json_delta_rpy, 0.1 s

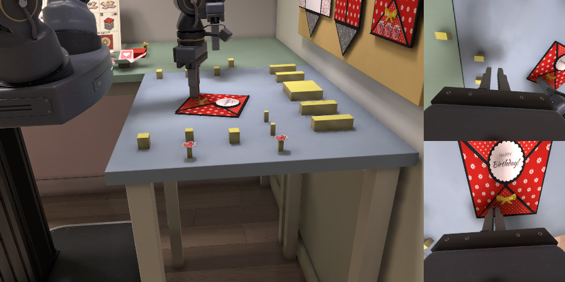R 395 -7 24, 0 0 -100, -31 -95 0, 4. L 463 177 102, 0 0 -100, 0 -100 0, 14. Camera 399 -920 313, 3 90 -43, 100 -6 -4

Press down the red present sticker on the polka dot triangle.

{"right": {"position": {"x": 0.4, "y": 0.2, "z": -2.0}, "grip": 0.06}}
